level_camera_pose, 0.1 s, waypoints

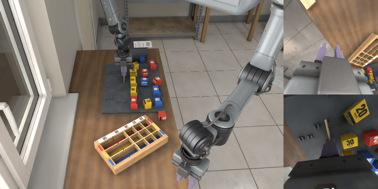R -89 913 1215, 0 100 0, 100 0 5, 3. L 149 742 439, 0 100 0, -78 0 63, 30. Base. Camera 946, 1 66 75, 100 -1 0
R478728554500600500600500505003 L537685360500600500422500563030 B500500500

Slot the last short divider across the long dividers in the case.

R478714552500600500600500505000 B500500499
